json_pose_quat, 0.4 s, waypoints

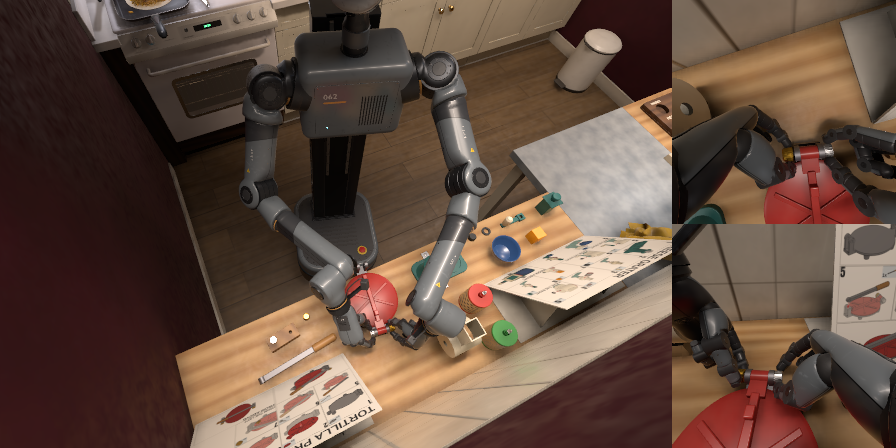R 651 -17 37, 0 56 -83, 99 -11 -7, 6, tips 17 34 122, 25 67 125, 6 45 63, -14 42 57. L 647 56 38, -52 -53 -67, -59 -34 73, 10, tips 16 -29 123, 25 -66 125, 6 -44 65, -13 -42 58. Base. Camera 809 -173 1070, -44 10 -89, 14 99 4
{"right": {"position": [0.651, -0.017, 0.037], "rotation": [0.219, -0.721, -0.629, -0.192], "gripper": 0.006, "thumb": [0.017, 0.034, 0.122], "index": [0.025, 0.067, 0.125], "middle": [0.006, 0.045, 0.063], "ring": [-0.014, 0.042, 0.057]}, "left": {"position": [0.647, 0.056, 0.038], "rotation": [0.389, 0.810, -0.422, -0.118], "gripper": 0.010, "thumb": [0.016, -0.029, 0.123], "index": [0.025, -0.066, 0.125], "middle": [0.006, -0.044, 0.065], "ring": [-0.013, -0.042, 0.058]}, "base": [0.000, 0.000, 0.000]}

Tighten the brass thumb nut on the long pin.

{"right": {"position": [0.651, -0.016, 0.037], "rotation": [0.213, -0.718, -0.631, -0.204], "gripper": 0.008, "thumb": [0.016, 0.031, 0.123], "index": [0.025, 0.065, 0.124], "ring": [-0.013, 0.042, 0.057]}, "left": {"position": [0.647, 0.057, 0.038], "rotation": [0.389, 0.810, -0.421, -0.124], "gripper": 0.012, "thumb": [0.016, -0.027, 0.124], "middle": [0.006, -0.043, 0.074], "ring": [-0.013, -0.040, 0.065]}}
